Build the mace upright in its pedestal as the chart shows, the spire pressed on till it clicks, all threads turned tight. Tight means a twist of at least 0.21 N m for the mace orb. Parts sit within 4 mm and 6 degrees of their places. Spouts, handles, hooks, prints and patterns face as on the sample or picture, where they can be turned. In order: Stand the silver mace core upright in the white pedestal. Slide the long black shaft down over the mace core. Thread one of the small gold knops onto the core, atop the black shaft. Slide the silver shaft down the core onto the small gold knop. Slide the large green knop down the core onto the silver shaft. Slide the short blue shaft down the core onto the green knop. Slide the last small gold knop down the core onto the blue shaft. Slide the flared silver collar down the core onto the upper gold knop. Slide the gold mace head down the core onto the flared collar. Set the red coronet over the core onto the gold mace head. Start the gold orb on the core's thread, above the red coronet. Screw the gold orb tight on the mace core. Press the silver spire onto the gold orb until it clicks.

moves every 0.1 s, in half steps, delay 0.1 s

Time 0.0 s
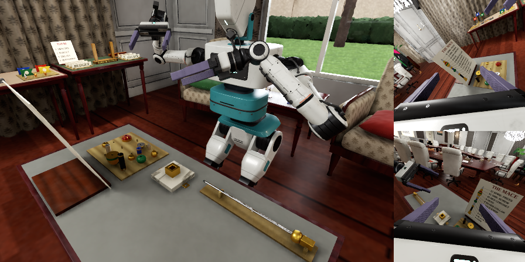C529 R449533488491540409400499510128e447559601 L484550428405531504516538591128e599576396

hold
R500496500 L500496500
R500486500e500486500 L500486500e500486500
R500472500e500472500 L500470500e502470500
R500458500e500458500 L500458500e500458500
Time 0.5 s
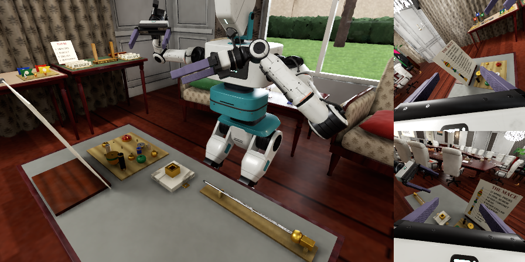C529 R449531487491540409400499509128e447558601 L484548428405531504516538591128e599575396

R500450500e502448502 L500450500e496454498
R500450500e502446502 L500450500e494454498
R500456500e502454502 L500456500e498458500
R500460500e500462500 L500460500e502460500
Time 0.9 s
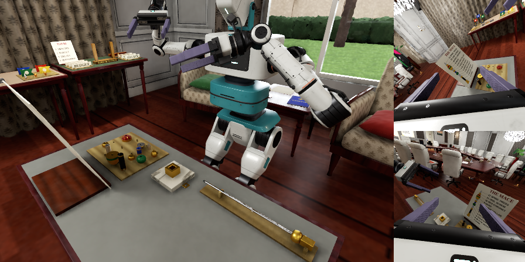C529 R449520488491541409400499510128e447547601 L484537428405531504516538591128e598565395

R500462500e498464498 L500462500e502460500
R500460500e500462500 L500462500e500462500
R500460500e500462500 L500462500e500462500
R500464500e500464500 L500464500e502464500
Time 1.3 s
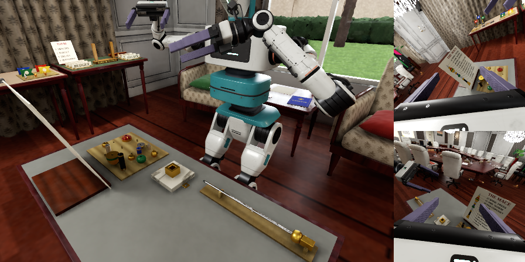C529 R449511487491540409400499509128e447538601 L484529428405531504516538591128e599556396

R500464500e500466500 L500464500e502464500
R500462500e500462500 L500462500e500462500
R500464500e500464498 L500462500e500462500
R500472500e498476496 L500472500e506468502
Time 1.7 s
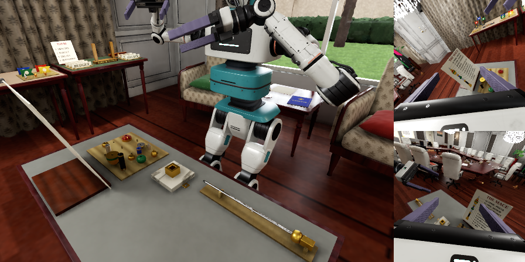C529 R449504488491540409400499509128e447530601 L484522428405531504516538591128e599548396

R500486500e498490496 L500486500e506482502
Re498498496
hold
hold
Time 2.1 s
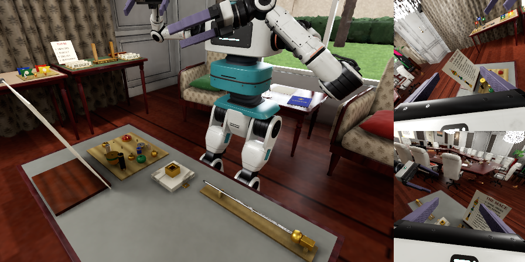C529 R449501487491540409400499509128e447527601 L484518428405531504516538591128e599544396

hold
R489498483500494498460 L507512488502500500460
R474502464498486496460 L516530475504498500460
R458512443495478492460 L527554456508496499460
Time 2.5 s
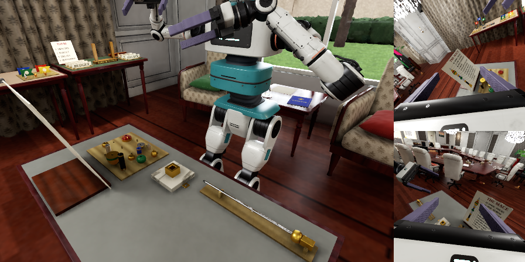C529 R448501485494541409400500506128e447526601 L485520426405531504516537591128e601544396

R445520432489474489460 L536568442512496499500
R438532442477480486460 L543574435514496499500
R443546460469488486460 L547574433516494499460
R451558483465496486460e498612494 L547572435518492497460
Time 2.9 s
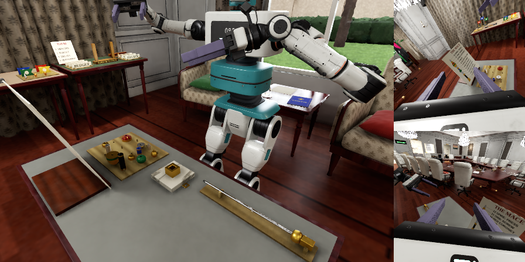C529 R436506473513529405401509489088e448517602 L494534413405531504513528595077e621548402

R460562493463504487460e513652489 L549570435520492497471
R463570487467512486468 L549570431524488500500
R462576471473518482500 L547570429528484502500
R464582463479524481500 L543570431528482504500
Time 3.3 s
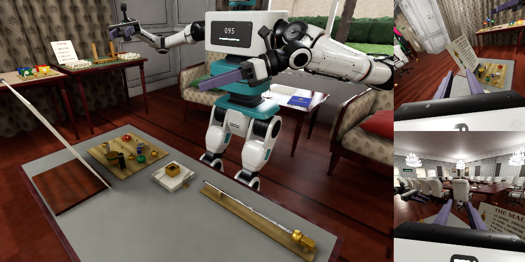C529 R427521469511503401402517490046e450544600 L504550399405531502506512599040e639542410

R468586464483530481500 L537570434528478504500
R474586470487532481500 L532566440528476506500
R476588474491534481500 L528562446526474508500
R480592475495534482500 L527558452523472510500
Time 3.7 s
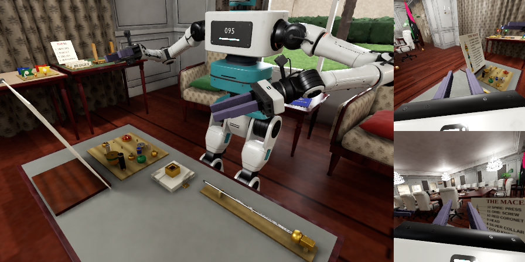C529 R422537463492491401404529506046e456560597 L511562386404528494492493599040e647541415

R484596477499534482500e474474492 L529552458521470512500
R488602477505532484500e469484478 L531548464521470512500
R490614477515530487500e474504464 L530546466519470511500
R494618474525526490500e477514454 L528550466519468509500
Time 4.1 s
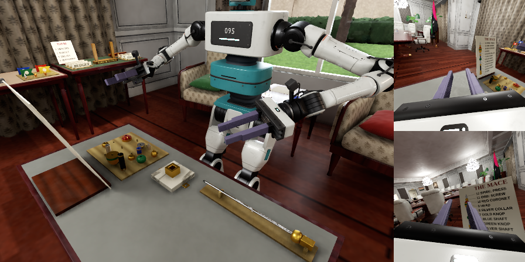C529 R418561456464494407414541531046e453559594 L518575376406522475470473592040e650546420

R498618470533522492500 L528554466520468507500
R502612470537518493500 L529556462520468505500
R504604470537514493500 L531558462520468505500
R504594472539512493500 L531558462520468501500
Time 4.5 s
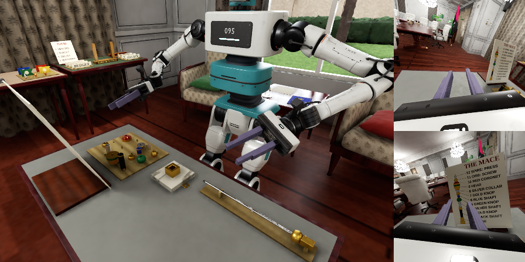C529 R418585450450517415423536553046e449563583 L524587368413522457451458577040e650547421

R506588474539510493500 L528558466520470497500
R506580476539508493500 L528554466520470495500
R508572478539506491500 L528552470520468495500
R507566480539504491500 L528546474519468493500
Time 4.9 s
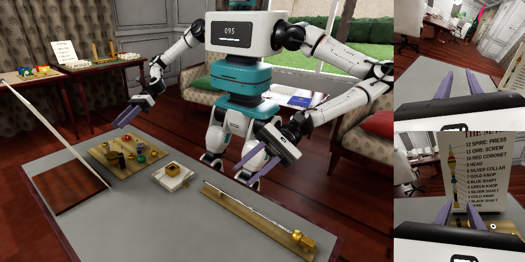C529 R419604444445542428429523567046e446567569 L531600360425530441435449556040e648548419

R507562482539504491500 L527542480519468489500
R509556487539502491500 L527540484517468489500
R511548489537502491500 L529538484517468489500
R507536492529502492500 L529536486517468487500
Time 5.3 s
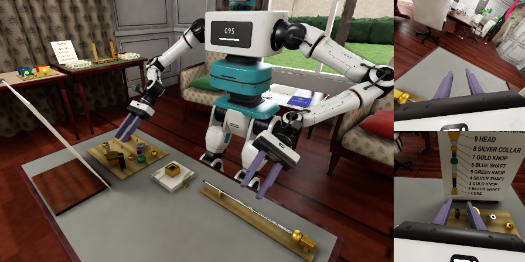C529 R420617441447564445432507573046e444567554 L537609356443544430421448532040e644551417

R504524494519502493500 L529532488517468487500
R502514498510500497500 L527530492517468487500
L529530492517468487500
L529528492515468487500
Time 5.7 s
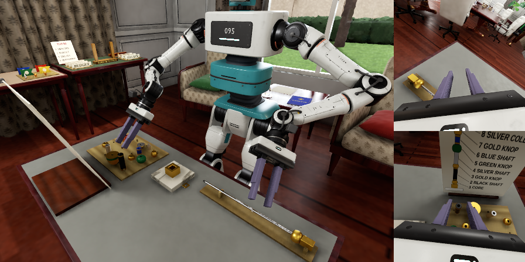C529 R421621440449572454432500574046e444567545 L543616354466557426412454505040e639557416

L528528494515468485500
L528526498515468485500
L528524500513468485500
L528524500513468485500
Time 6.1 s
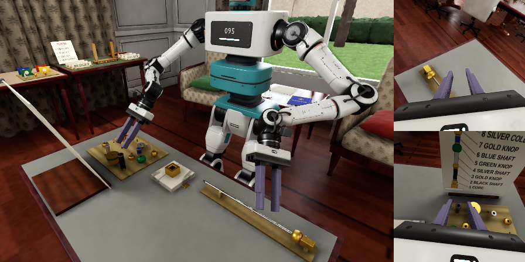C529 R421621440449572453432500574046e444567545 L549622353490568428409464479040e630564415

L528524502513468483500
L528522504511468483500
L526520506511468483500
L526520508511468483500
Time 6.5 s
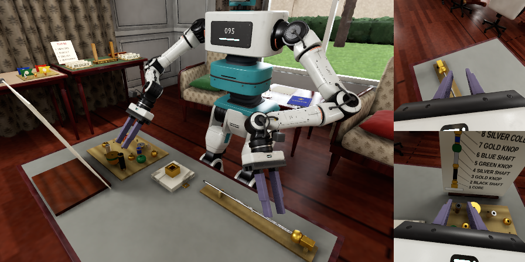C529 R421621440449572453432500574046e444567545 L555627354516574435413479455040e619570414

L525518510511468483500
L523518510509468483500
L521516510507470482500
L517512509507476486500
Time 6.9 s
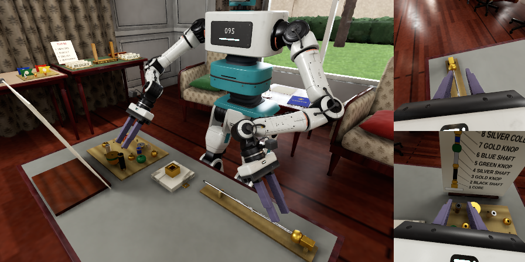C529 R421621440449572453432500574046e444567545 L561631356540575448425494434040e607574414

L512506507505484490500
L506502504502492496500
hold
hold
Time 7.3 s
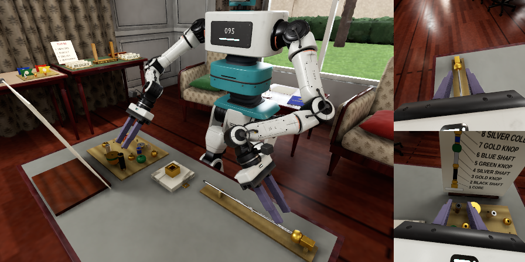C529 R421621440449572453432500574046e444567545 L563632357549574455432500426040e599575414

hold
hold
L504516500
L508534501
L508550501
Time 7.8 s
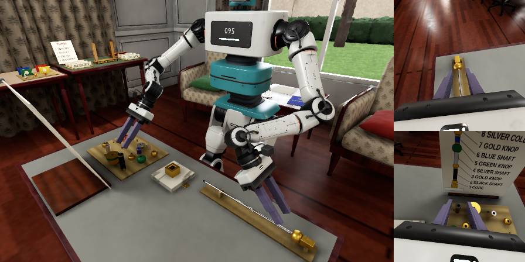C529 R421621440449572453432500574046e444567545 L563635357549574455432500427040e600575414

L508556501
L506550500
L504536500
L500518500
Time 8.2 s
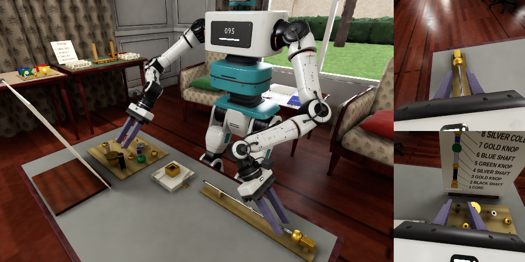C529 R421621440449572453432500574046e444567545 L565645357549574455432500426040e599578417

hold
hold
L500498500500500500460
hold
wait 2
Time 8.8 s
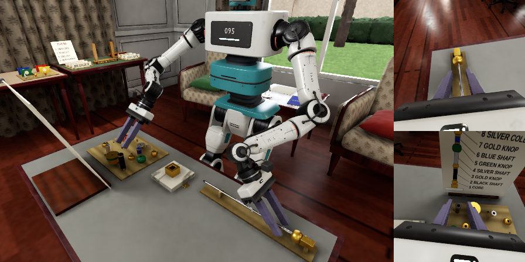C529 R421621440449572453432500574046e444567545 L565647357549574455432500427040e598579417

hold
hold
L500498500
L500480500
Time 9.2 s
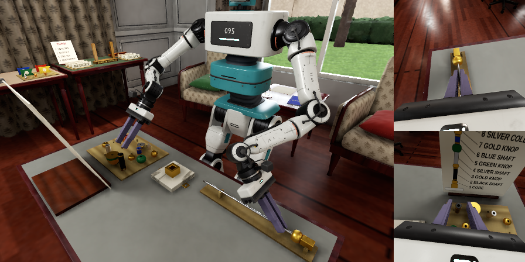C529 R421621440449572453432500574046e444567545 L565647357549574455432500427007e598579417

L498458502
L483438513506500506500
L464432528513500515500
L445448542521500521500
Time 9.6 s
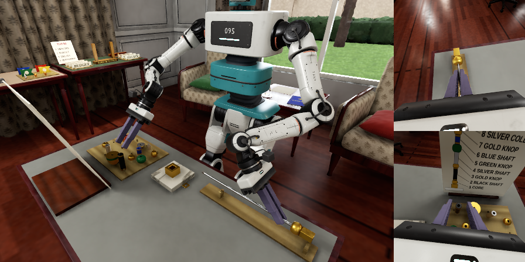C529 R421621440449572453432500574046e444567545 L562637359546577457432500427007e600577416

L434470554524500524500
L428482557526500526500
L426482557526500528500
L426482557526500528500
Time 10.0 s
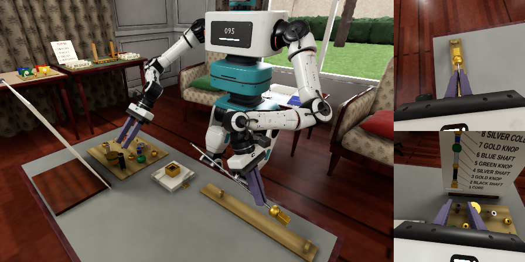C529 R421621440449572453432500574046e444567545 L548631370530591473432500427007e598576415

L426482557526500528500
L426480557526500528500
L426478557526500530500
L426478557526500530500e486496497
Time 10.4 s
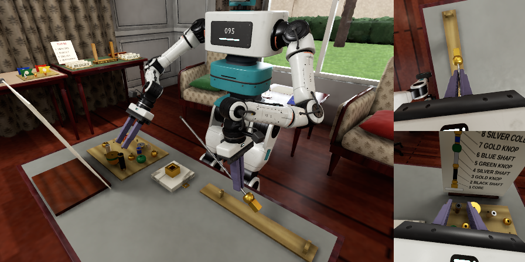C529 R421621440449572453432500574046e444567545 L532627383509599492432500427007e593578417

L428478557526500528500e495486486
L428478557526500528500e497484484
L426476557526500528500e492494495
L428476557526500528500
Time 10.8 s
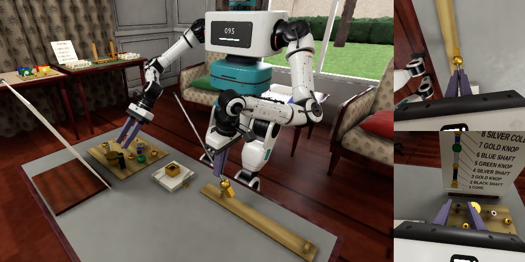C529 R421621440449572453432500574046e444567545 L516622395488599511432500427007e591576415

L426474557526500528500
L428474557526500528500
L428474557526500528500
L428474557526498530500
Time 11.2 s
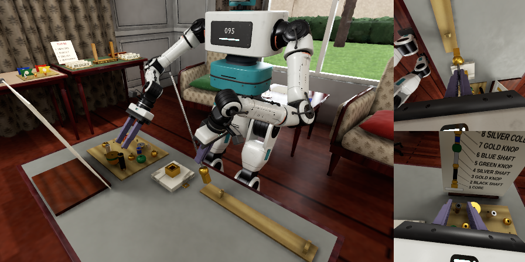C529 R421621440449572453432500574046e444567545 L500617408468590530432501427007e586578418

L428472555524498530500
L430474555524500528500
L432480553522500524500
L441496544517500517500
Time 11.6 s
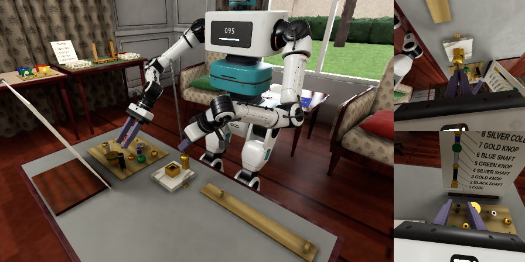C529 R421621440449572453432500574046e444567545 L484611420451574546432500427007e581582424

L452510533509500511500
L462520525
L473522518500500502500
L485514509
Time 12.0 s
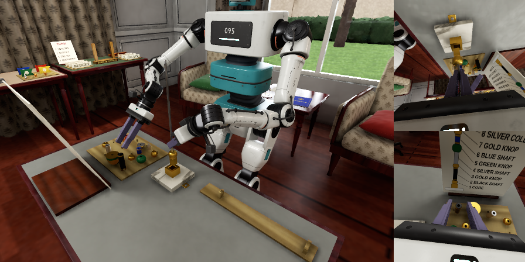C529 R421621440449572453432500574046e444567545 L474614427446567551432500427007e575584429

L496504504
hold
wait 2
L502508500
L500516500
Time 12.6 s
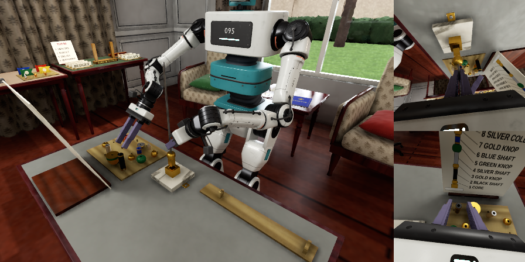C529 R421621440449572453432500574046e444567545 L473615428446567550432500427007e574584430

L500522500
L500522500
L500526500
L500532502
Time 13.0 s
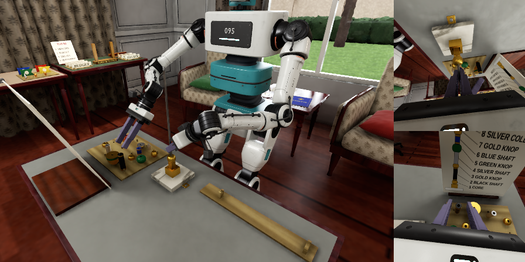C529 R421621440449572453432500574046e444567545 L473619428446567550432500427007e575585430

L500530502
L500526502
L500514502
hold
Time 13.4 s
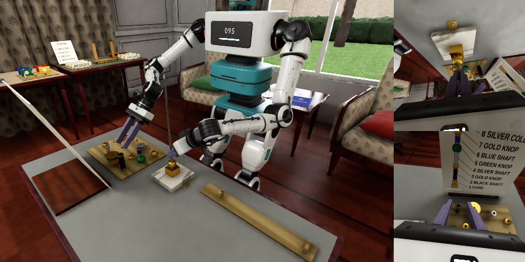C529 R421621440449572453432500574046e444567545 L473626428446567550432500427007e575586431

hold
L500504502500500500540
L500504502500500500540
L500504502500500500540
L500504502500500500540
L500502500500500500540
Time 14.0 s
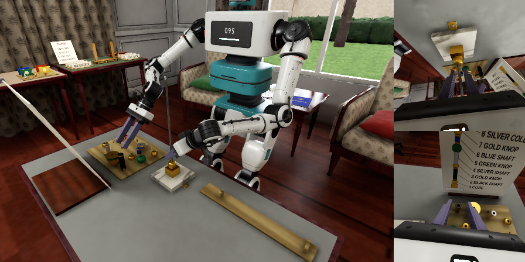C529 R421621440449572453432500574046e444567545 L473627428446567550432500427037e575586432

L500500498500500500533
hold
hold
hold
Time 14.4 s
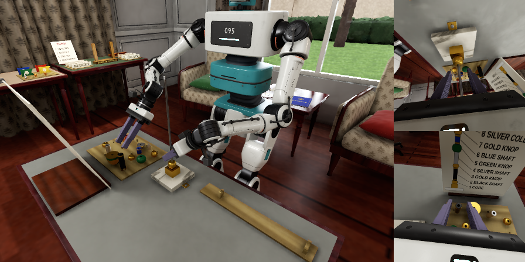C529 R421621440449572453432500574046e444567545 L473627428446567550432500427059e575586432

hold
hold
hold
L506492494
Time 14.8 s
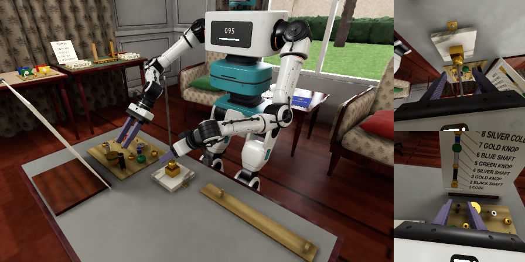C529 R421621440449572453432500574046e444567545 L473627428446567550432500427079e575586432

L517478483
L532458472500498500500
L545434465
L550416467500494500500
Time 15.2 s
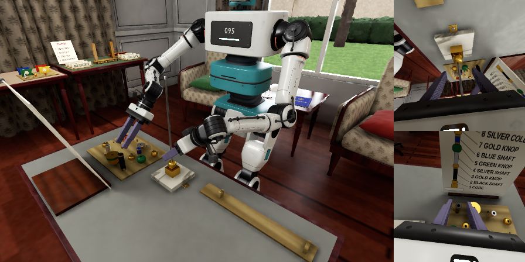C529 R421621440449572453432500574046e444567545 L478620424445568549433500426079e578585430

L546404477502490500500e531496484
L543400487502488498500e523496486
L539396493500488498500
L539396493500488500500
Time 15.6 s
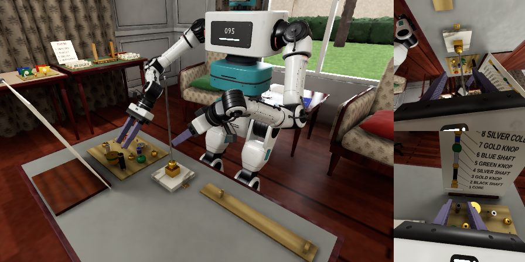C529 R421621440449572453432500574046e444567545 L488599419442568545439500421079e585584425

L539396493500488500500e520474465
R500506500 L539396493500488498500e525462452
R498518498 L539394493500486498500e532448444
R494538496 L539396493502488500500e536440442
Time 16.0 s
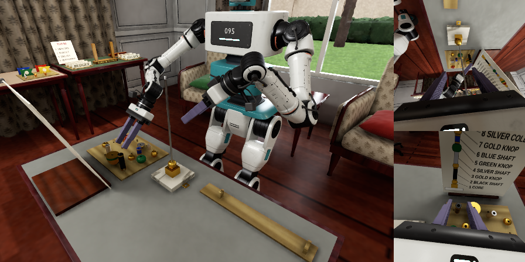C529 R421622440449572453432500574046e444567545 L497576417438569538447499415079e590579418

R491558491 L539396493502488500500e530436446
R491566491 L539398493500488498500e526432448
R493562491 L539398493500488498500e527426452
R492550493 L534412494500488500500e531428460
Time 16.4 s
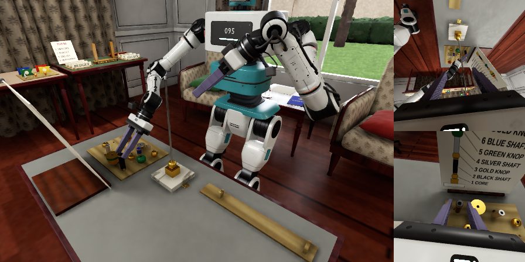C529 R419634438449572454433500574046e447570543 L505553416435570531456500410079e597565406

R494536494 L526434496500492500500e522446473
R496522496 L514460497502496500500e507470486
L504482498e502488494
hold
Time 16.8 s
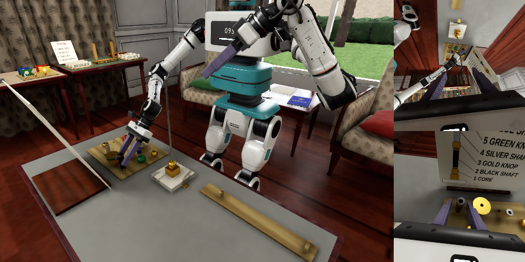C529 R418641437449572453432500574046e450573541 L510541415434570528462500408079e601553399

hold
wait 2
R498500500500500500460
R500500500500500500460
R500500500500500500460
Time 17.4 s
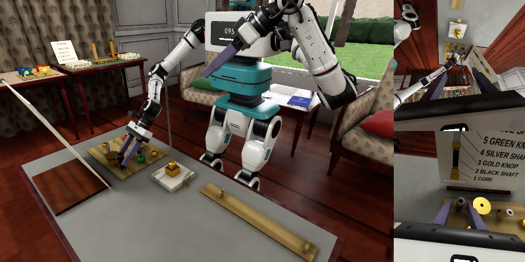C529 R418641437449572453432500574046e450573541 L510541415434569528461500408079e601553399

R500500500500500500467
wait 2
R500498500
R500482500
R500458500
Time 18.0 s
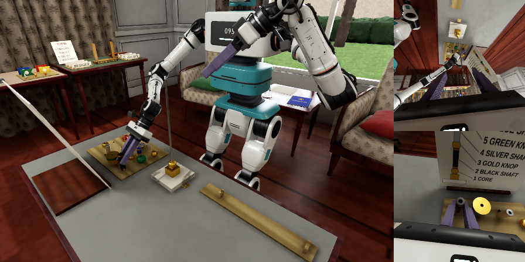C529 R418641437449572453432500574023e450573541 L510541415434569528461500408079e601553399

R506428498500498500500
R512406497500496500500
R522398496500490500500
R530398494500486500500
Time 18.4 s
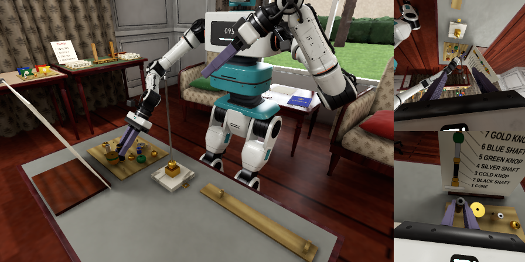C529 R419627437450572452431500573023e445568543 L510541415434569528461500408079e601553399

R539398493500484500500
R543400493500484500500
R543400493502482500500
R543400493502482500500
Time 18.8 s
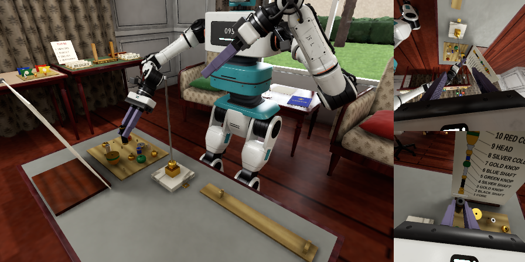C529 R427605436455572447424500564023e440561544 L510541415434569528461500408079e601553399

R543400493500482498500
R543402493500482498500
R543400493500482500500
R545400493500482500500
